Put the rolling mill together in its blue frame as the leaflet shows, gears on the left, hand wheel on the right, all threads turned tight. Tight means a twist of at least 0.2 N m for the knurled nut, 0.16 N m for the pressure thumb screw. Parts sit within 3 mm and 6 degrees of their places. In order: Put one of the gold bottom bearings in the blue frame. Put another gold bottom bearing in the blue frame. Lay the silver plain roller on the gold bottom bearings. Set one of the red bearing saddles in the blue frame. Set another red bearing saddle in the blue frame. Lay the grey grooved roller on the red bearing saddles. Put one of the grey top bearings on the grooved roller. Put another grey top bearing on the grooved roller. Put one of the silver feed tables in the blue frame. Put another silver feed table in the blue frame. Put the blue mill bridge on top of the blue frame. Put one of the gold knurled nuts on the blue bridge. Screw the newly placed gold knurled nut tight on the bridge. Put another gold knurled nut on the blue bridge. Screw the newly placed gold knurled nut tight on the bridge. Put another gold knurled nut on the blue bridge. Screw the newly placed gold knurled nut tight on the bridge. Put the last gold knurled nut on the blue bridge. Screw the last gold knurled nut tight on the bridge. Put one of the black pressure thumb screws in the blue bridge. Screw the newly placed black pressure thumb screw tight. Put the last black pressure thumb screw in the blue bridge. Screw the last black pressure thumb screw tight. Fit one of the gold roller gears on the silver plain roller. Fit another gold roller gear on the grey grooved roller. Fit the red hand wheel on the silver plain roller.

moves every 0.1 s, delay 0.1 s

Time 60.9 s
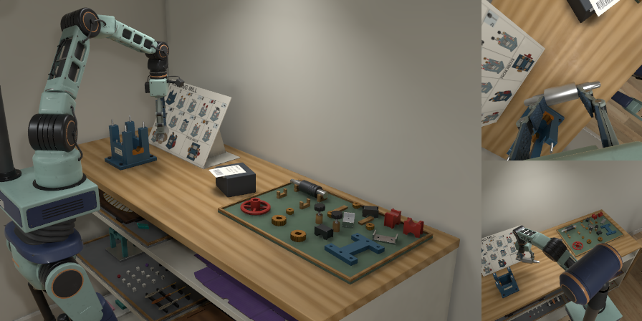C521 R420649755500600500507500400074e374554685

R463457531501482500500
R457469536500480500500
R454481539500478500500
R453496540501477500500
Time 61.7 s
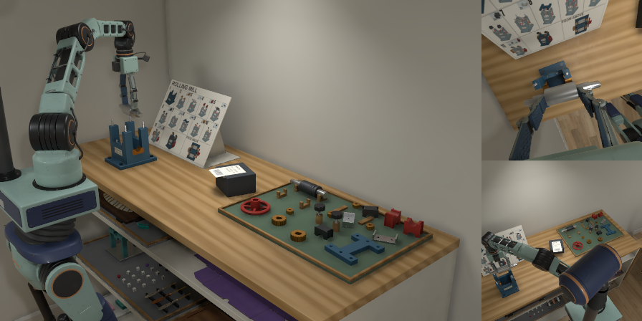C521 R385643785501600499562499421074e366570699

R493513505501497501500
R499508500
R500502499500500500500
R500498499
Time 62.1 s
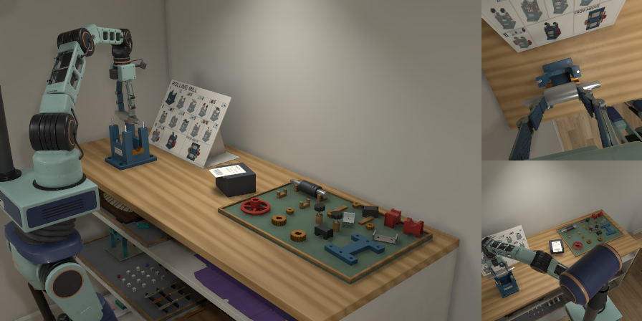C521 R383649786500600500564500423074e365572700

hold
hold
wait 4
R500495499
R500494499
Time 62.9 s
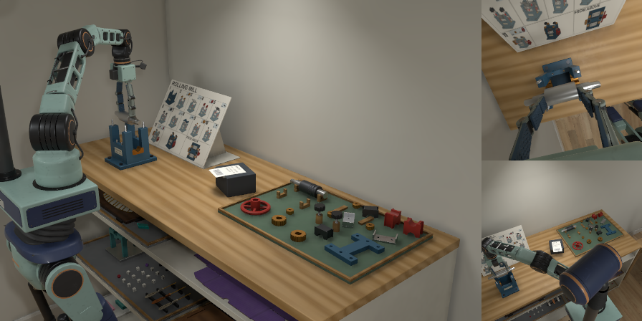C521 R383649786500600500564500423074e365572700

hold
hold
hold
R500503498
R500512498501500501500
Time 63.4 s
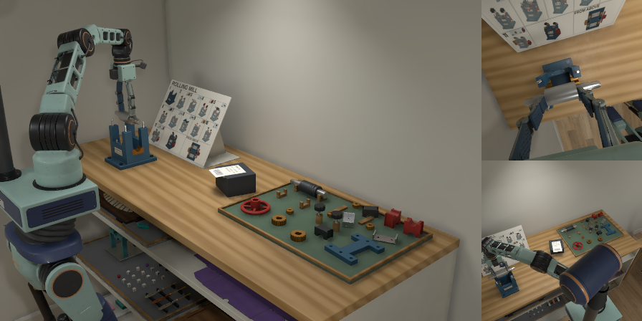C521 R383649786500600500564500423074e365572700

R500520498
R501522499
R500524499
R499524499
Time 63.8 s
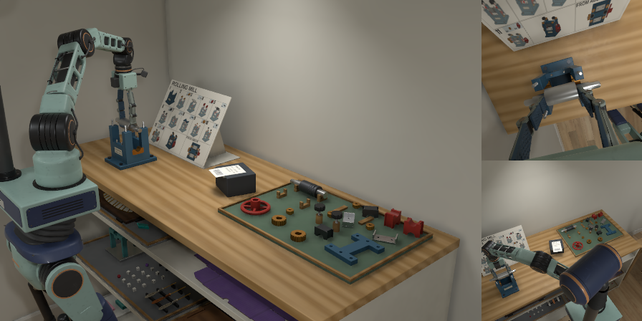C521 R383660786499600500564501423074e365574702

R499521499
R500517499
R500511499
R500507499
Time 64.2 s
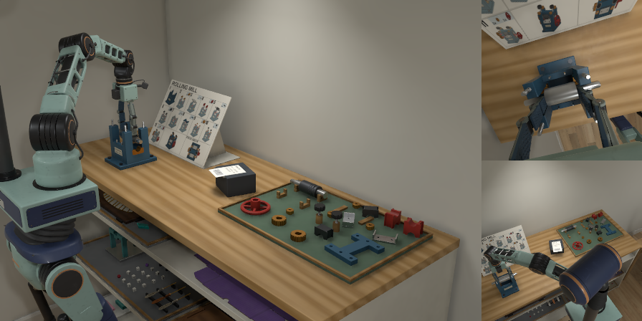C521 R383669786499600500564501423074e365576703

R500506499
R500509499
R500508499
R500505499
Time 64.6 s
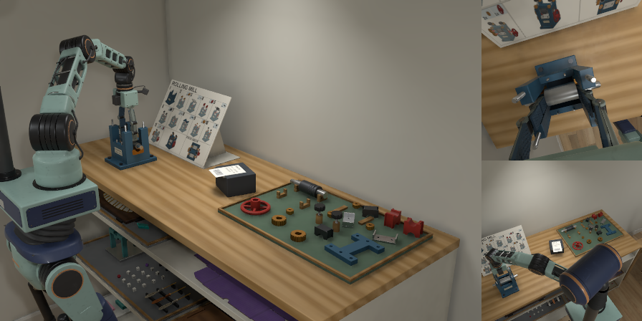C521 R383676786499600500564501423074e365579704

R500502499
R500501499
hold
hold
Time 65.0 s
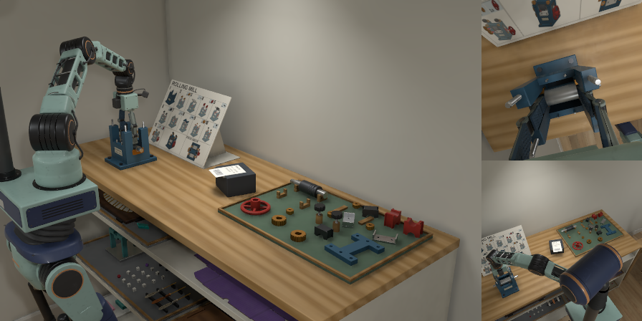C521 R383677786500600500564501423074e365579705

R500497500
hold
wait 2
R500496499
hold
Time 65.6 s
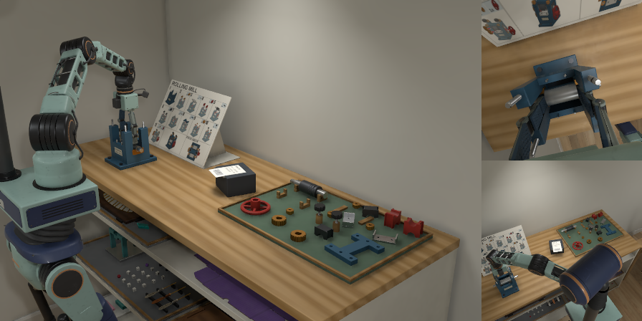C521 R383677786499600500564501423074e365579705

hold
hold
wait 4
R500499499500500500510
hold
